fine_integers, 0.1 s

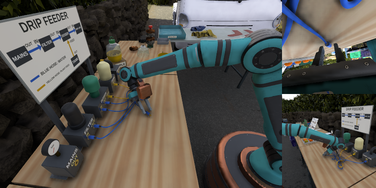R 752 -175 804, -43 64 -64, -83 -56 0, 30. Camera 760 292 1308, 3 -77 -64, -100 -1 -4
75158,-17541,80388,-22374,11854,10444,2986

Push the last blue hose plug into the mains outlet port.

75082,-17382,79641,-22423,11795,10473,2986
